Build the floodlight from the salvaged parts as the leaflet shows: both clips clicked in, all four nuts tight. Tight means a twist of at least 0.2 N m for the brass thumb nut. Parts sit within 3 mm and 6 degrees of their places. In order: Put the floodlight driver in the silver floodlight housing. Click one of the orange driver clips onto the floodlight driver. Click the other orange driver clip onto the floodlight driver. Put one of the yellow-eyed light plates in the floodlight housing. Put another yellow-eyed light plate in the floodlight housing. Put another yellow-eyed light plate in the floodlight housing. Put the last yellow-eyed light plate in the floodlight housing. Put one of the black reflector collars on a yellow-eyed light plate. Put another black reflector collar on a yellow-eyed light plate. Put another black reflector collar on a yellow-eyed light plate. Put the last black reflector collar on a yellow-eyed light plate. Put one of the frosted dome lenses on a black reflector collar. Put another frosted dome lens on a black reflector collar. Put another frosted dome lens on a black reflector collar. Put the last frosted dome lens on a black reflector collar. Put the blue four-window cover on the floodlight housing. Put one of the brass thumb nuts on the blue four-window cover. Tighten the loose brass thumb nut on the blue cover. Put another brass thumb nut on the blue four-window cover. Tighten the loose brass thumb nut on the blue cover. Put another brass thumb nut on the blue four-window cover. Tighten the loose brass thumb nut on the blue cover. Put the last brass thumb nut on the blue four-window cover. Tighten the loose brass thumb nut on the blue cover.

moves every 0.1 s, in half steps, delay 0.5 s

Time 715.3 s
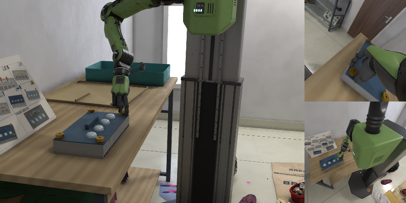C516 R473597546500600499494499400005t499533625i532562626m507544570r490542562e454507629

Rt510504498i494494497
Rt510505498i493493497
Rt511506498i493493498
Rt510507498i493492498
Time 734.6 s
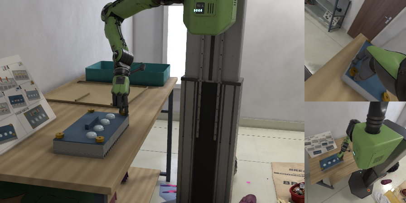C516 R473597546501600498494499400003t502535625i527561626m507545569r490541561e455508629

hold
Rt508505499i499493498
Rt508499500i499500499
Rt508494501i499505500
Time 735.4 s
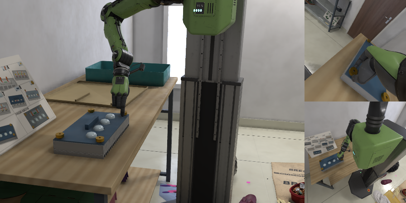C516 R473597546500600499494499400010t510530624i515566626m507545569r490541561e455508629

Rt501500500
Rt500499500i500499500m500500502r500500501
Rt499499500m499500502r500499504
Rm499500502r500499504
R500496500502500501500m499500502r500499503
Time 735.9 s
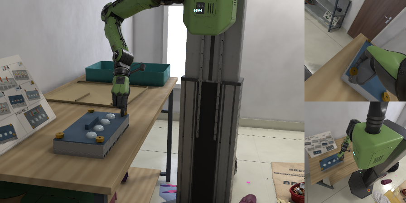C516 R473597546500600499494499400018t516525625i515571626m507545569r490541562e455508629

R500488500505496503500m500500502
R501482498508498502500
R500478496509506500500m500500502
R500480496506510501500
R501488498503506502500m500499501
hold
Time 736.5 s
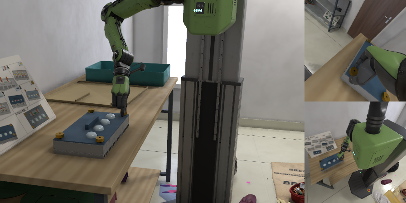C516 R473596546500600500494500400018t515524625i515570626m506544572r490540566e453506628

hold
hold
hold
Ri500500499
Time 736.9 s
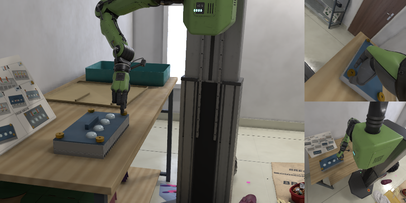C516 R473592546499600505491505401018t515524625i515570626m506544574r490540566e449504625

Rt500497500i501504500m500500502
Rt500488502i502513502m499501515
Rt500476501i504522502m498518538
Rt500472499i505524500m499550547
Rt500479498i505518498m500559533
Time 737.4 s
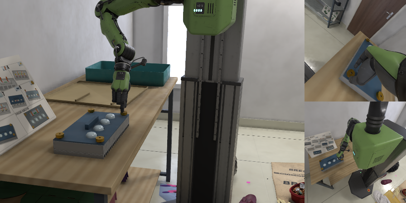C516 R473592546499600505490505401018t515524625i515570626m506543574r490540566e449504625

Rt500487497i505513497m502543512
Rt500493498i503508498m502518500
Rm501507499
hold
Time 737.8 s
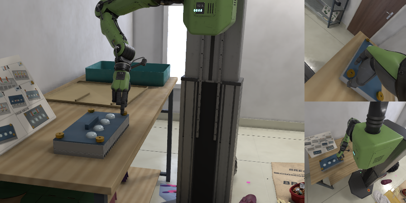C516 R473592546499600505490505401059t515502626i519592628m504561614r490540566e449504625

hold
Rt500502501i500495501m500497500
Rt500511501i500486501m500488500
Rt500511501i500486500m500488500
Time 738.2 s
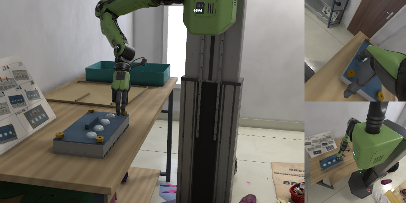C516 R473592546499600505490505401096t515488623i523605624m506604625r490540566e449504625

Rt500513501i500489500m500488500
Ri500488500m500488500
Ri500487500m500488500
Rt500503498i500488500m500488500
Rt500508499i500489500m500488500
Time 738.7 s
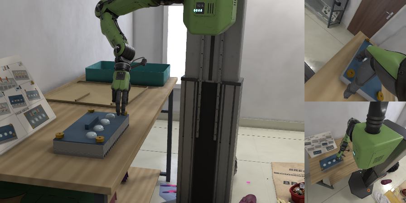C516 R473592546499600505490505401089t515493624i523595626m506598625r490540566e449504625

Rt500510500i500495500m500489500
Rt500512500i500496500m500495500
Rt500511500m500497500
Rt500501500
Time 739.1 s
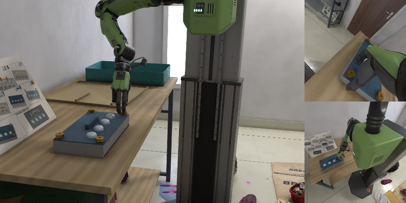C516 R473592546499600505491505401063t515504625i523580625m506584625r490540566e449504625

Rt500503499i500496499m500496499r500500498
Rt500504500i501500500m500499500r500500501
Ri500499500m500499500r500501500
Rt500501500i500502500m500501500r500500501
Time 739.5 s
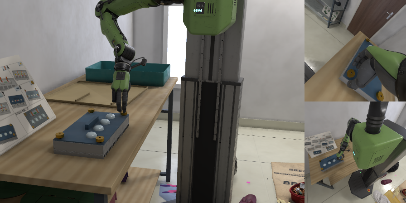C516 R473592546499600505490505401041t515516625i523572625m506572625r490540566e449504625

Rt500501500i500501500m500501500
R500508500497488498500
R501516503492474498500
R501520503488466498500
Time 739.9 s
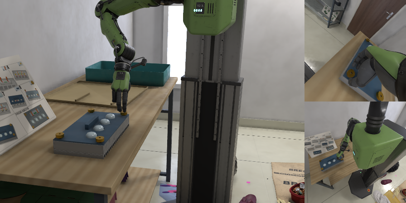C516 R473592546499600505490505401034t515521624i524570625m506570625r490540566e449504625

R502520505482466499500
R500514504487478499500
hold
R501500498500498500500
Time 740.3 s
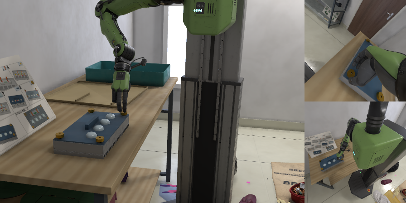C516 R473593546499600504497504400033t515522624i524571625m506571625r490540566e448503624

hold
hold
hold
Rt500505500i500496500m500496500
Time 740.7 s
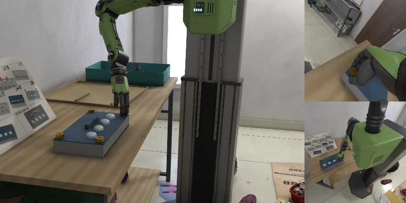C516 R473597546500600494516494401033t515523624i524571625m506571625r490540566e449503625

hold
Rt500505500i500496500m500496500
Rt500504500i500496500m500496500
Rt500504500i500496500m500496500
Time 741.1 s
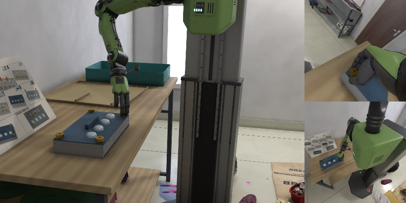C516 R474597546500600494517494402033t515523624i524571625m506571625r490540566e449502625

Rt500499500i500496500m500495500
Rt500504499i500498500m500498500
Rt501518495i499493498m500493497r500500498
Rt503530489i498488496m499488494r500500497
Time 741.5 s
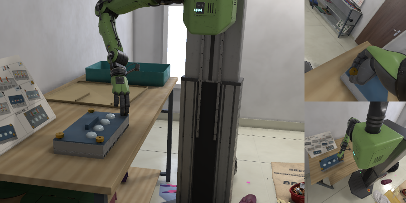C516 R474597546500600494517494402024t515527624i524567625m506567625r490540566e449502625

Rt503534486i498485494m499486493r500500497
Rt503533486i497483494m499484493r500500497
Rr500500497
Rr500500497
Rr500500497
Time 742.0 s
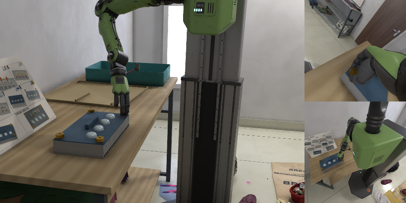C516 R474597546500600494516494402020t516529624i524564625m506564625r490540565e449502625

R500500500
Rt502532486r500501497
R500500500500502500500
R501500498503516499500
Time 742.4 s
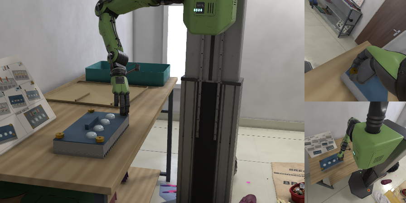C516 R474597546500600494516494402018t516530624i524564625m505563625r490540561e449502625

R501500498505534498500r500501499
R501500498507544499500
R499500497507546499500
R499502497507544499500r500501499
R498502499505542498500
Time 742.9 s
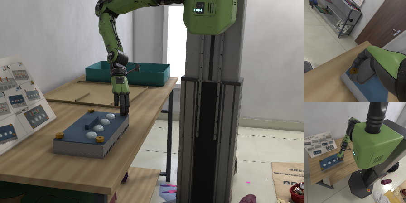C516 R474597546500600495514495401018t516531624i523564625m505563625r490541557e450503626

R497502498506542497500t510532487i498486495
R496502500507544495500
R496502500506532497500t513533486i497487495
hold
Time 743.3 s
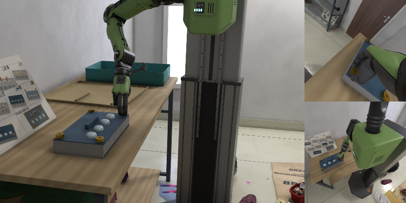C516 R474597546500600499483499401017t511531624i524562625m505564625r490542556e462513633

Rt515533486m500483492
hold
hold
Rt516533485
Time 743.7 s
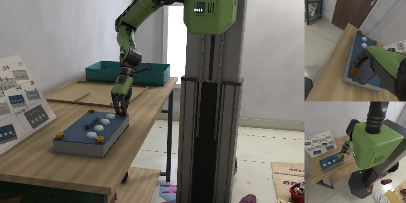C516 R474597546504600503455505411016t508531624i525560625m506564625r490543555e472522635

R499500502
hold
hold
Rt516534485i497486495m498484493
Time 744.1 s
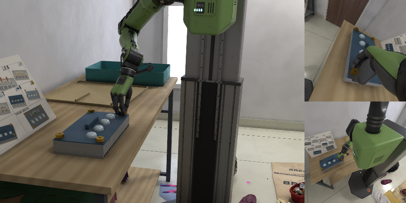C516 R474597546504600504453505412017t509530624i524561625m507563625r490543555e473523635

hold
hold
R500500500499490502500
R500500500496474503500i496485494
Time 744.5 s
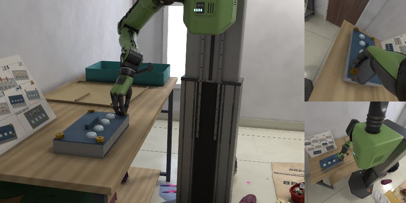C516 R474597546503600504453505412017t511530624i524561625m507563625r490543555e472523635

R501500503495468504500
R501500503496472503500
R502500501497484501500
hold
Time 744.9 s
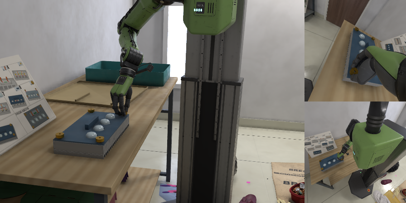C516 R474597546503600504454505411017t513530624i525561625m505563625r490543555e471522635

R502500501500500500500t507533485m500487494
hold
Rt505528489i498485495m501488495
Rt502512496i499494498m501495498
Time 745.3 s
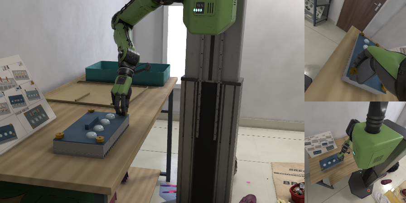C516 R474597546500600501474501403017t518530624i523563625m505562624r490543555e464515633

Rt500499500i500501500m500501500
Rt501498500i500502500m499501500
Rt501497500i500503500m499502500
Rt501497500i500503500m500503500
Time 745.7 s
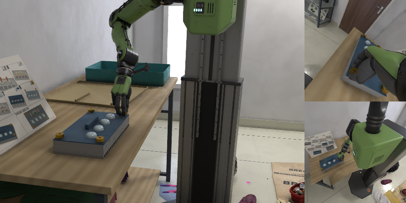C516 R474597546500600501475501403017t518531624i523563625m505562625r490543555e463514633

Rt499494500i500506500m501507500r500499504
Rt498496500i500503500r500497506
Rt497497500m501503500r500498508
Rm501500500
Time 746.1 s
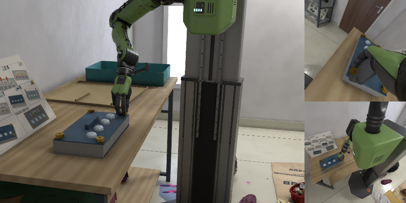C516 R474597546501600501475501403022t518528624i523566625m504565625r490543555e463515633

Rt498500500r500500504
hold
Rr500500502
hold
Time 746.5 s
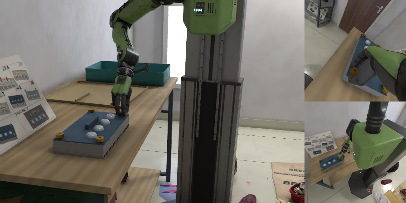C516 R474597546501600501475501403032t517523624i523570625m505571625r490540561e464515634

hold
R500490500503498499500t500493500i500507500m500507500
R501478498504496500500t500485500i500516500m500516500
R501474498507500499500t500477500i500523500m500523500
R500474500507504499500t500478501i500525500m500525500
R500476500506506501500t500479498i500520498m500521500
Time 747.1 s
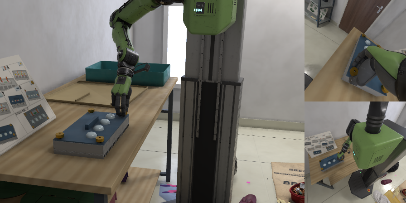C516 R474597546501600501475501403032t515523624i523570625m506570625r490540566e464515634

R500482500504506500500i500511498
R500490500
R500496500
hold
